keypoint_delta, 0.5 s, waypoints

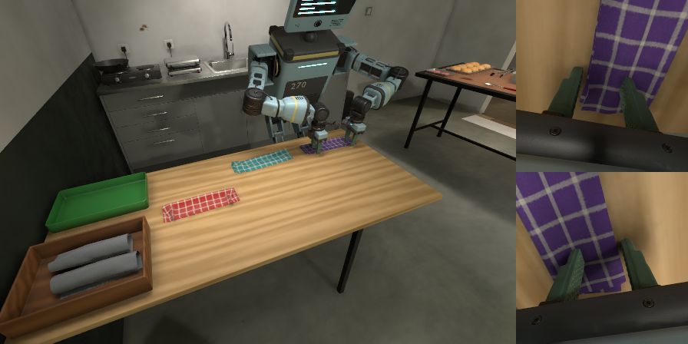R 273 664 1100, 2 100 7, 29 6 -96, 43. L 464 664 1165, -8 100 6, -30 -8 95, 43. Base. Camera 681, -2 59 81, 100 4 0

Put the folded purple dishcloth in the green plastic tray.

R500506500 L500505500 B500500500
